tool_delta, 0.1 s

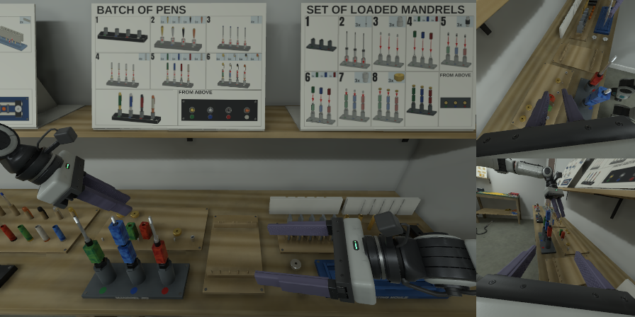R 60 367 259, -89 34 30, 31 0 95, 100. L -285 369 391, 50 81 30, 49 2 -87, 33. Base. Head 4 31. Camera 1366, 0 52 86, 100 0 0

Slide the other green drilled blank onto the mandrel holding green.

R500500500 L473475528488504524500
